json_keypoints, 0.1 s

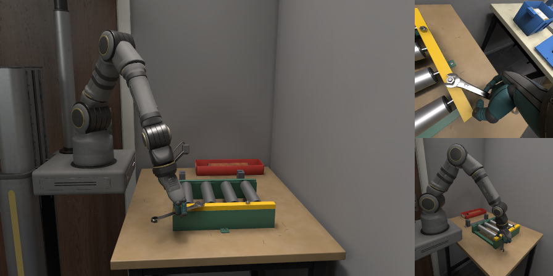R 345 -262 77, 4 49 -87, 34 -83 -45, 11, tips 15 24 90, 14 58 92, 5 36 62. Base. Camera 341 -1132 465, 9 97 -21, 100 -9 1
{"arm": {"points": [340.2, -320.1, 181.3, 339.7, -248.9, 83.5, 350.1, -274.1, 69.8], "thumb": [14.8, 24.2, 90.2], "index": [13.9, 58.5, 92.3], "middle": [5.1, 36.2, 62.3]}, "base": [0.0, 0.0, 0.000]}

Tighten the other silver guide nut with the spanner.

{"arm": {"points": [323.1, -303.5, 178.9, 335.1, -237.0, 79.3, 338.8, -254.4, 70.1], "thumb": [14.8, 23.2, 90.4], "index": [15.9, 46.5, 89.2], "middle": [5.1, 36.5, 61.9]}, "base": [0.0, 0.1, 0.000]}
